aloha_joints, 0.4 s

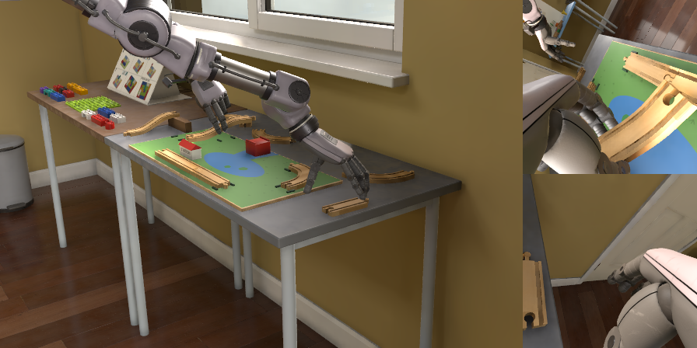R joints 47 -21 17 141 34 -142, 620 73 825, 0 0 -100, 100 0 0, 96, tips 15 -12 123, 26 105 124, 5 106 125, -16 106 122, -40 102 103. L joints -53 70 110 95 -9 -81, 262 464 850, 30 17 -94, -52 86 0, 35, tips 15 -22 124, 23 -72 125, 5 -72 125, -12 -42 56, -28 -40 51. Torso joints 566. Base. Camera 749 -1266 1332, -20 92 -33, 98 20 -4
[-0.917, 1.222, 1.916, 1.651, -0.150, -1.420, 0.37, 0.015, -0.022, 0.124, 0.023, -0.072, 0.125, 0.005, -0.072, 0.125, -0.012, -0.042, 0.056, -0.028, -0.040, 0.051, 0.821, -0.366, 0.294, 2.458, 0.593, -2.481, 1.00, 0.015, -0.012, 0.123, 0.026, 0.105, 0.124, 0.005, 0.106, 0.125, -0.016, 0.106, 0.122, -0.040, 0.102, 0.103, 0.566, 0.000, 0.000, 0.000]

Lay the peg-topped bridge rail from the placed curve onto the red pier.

[-0.925, 1.237, 1.914, 1.691, -0.139, -1.448, 0.21, 0.016, -0.037, 0.121, 0.022, -0.064, 0.123, 0.005, -0.064, 0.123, -0.011, -0.041, 0.057, -0.027, -0.040, 0.051, 0.818, -0.369, 0.296, 2.455, 0.594, -2.478, 1.00, 0.015, -0.012, 0.123, 0.026, 0.105, 0.124, 0.005, 0.106, 0.125, -0.016, 0.106, 0.122, -0.040, 0.102, 0.103, 0.566, 0.043, -0.037, 0.000]
